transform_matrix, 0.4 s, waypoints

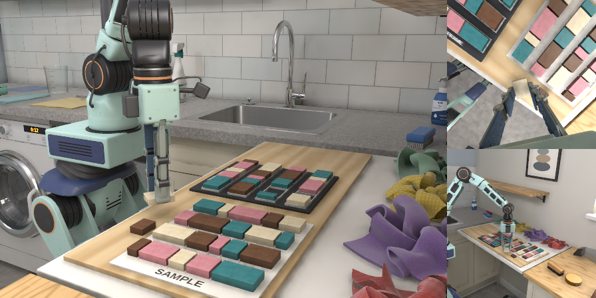R 390 -290 64, 1 0 -100, 80 -60 1, 35. Base. Camera 827 -864 325, -46 85 -26, 88 47 0
matrix: 0.601 0.799 0.007 0.390 0.799 -0.601 -0.005 -0.290 0.000 0.008 -1.000 0.064; gripper: 0.035
base: 0.000 0.000 0.000

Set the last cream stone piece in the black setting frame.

matrix: 0.223 0.975 0.007 0.489 0.975 -0.223 -0.002 -0.171 0.000 0.007 -1.000 0.074; gripper: 0.030
